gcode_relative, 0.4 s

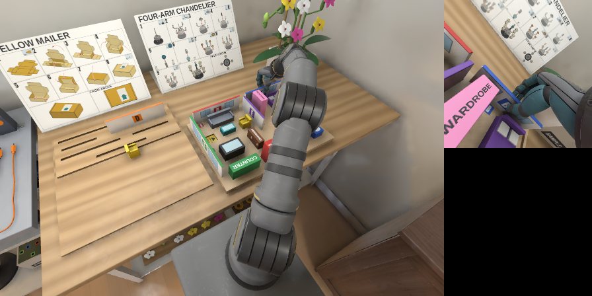R 544 -354 74, 2 -6 -100, 100 -2 2, 17, tips 12 24 105, 18 54 106, 4 54 106. Base. Camera 5 123 613, 53 -28 -80, -48 -88 0

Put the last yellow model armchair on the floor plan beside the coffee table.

G91 G1 X-1.8 Y29.0 Z41.5 A0.0 B0.0 C0.0 S20.7
M100 (thumb) 0.0 -3.2 0.0
M100 (index) 0.0 2.3 0.0
M100 (middle) 0.0 2.4 0.0
